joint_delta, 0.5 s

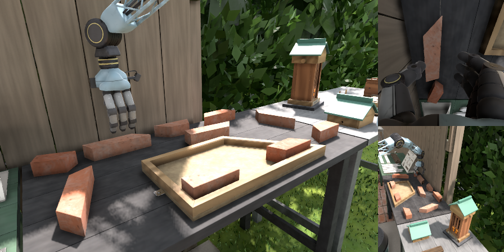R joints 41 60 29 67 -29 61 -141, 819 -368 124, -2 1 -100, -65 76 2, 73, tips 0 -49 176, 30 47 178, 0 47 178, -30 47 178. Torso joints 504. Base. Camera 471 365 363, 13 -94 -33, -99 -13 -4

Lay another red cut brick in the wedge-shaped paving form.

R484547493425494514484501t500500500i500500500m500500500r500501500 B500500500
